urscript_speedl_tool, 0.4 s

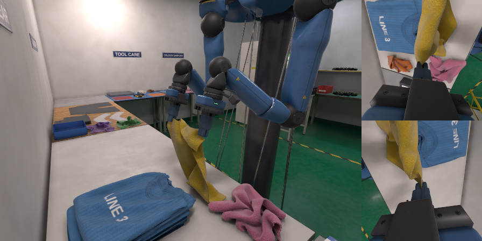R -41 227 763, -24 94 -23, -78 -33 -54, 5. L 76 227 595, -24 96 -16, 85 29 45, 4. Base. Camera 1278, 0 29 96, 100 1 0

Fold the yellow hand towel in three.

speedl(in_tool([0.000, 0.000, 0.000, 0.00, 0.00, 0.00]), a=5) # right
rq_move(246) # right
speedl(in_tool([0.000, 0.000, 0.000, 0.00, 0.00, 0.00]), a=5) # left
rq_move(245) # left
set_base([0.000, 0.000, 0.000])
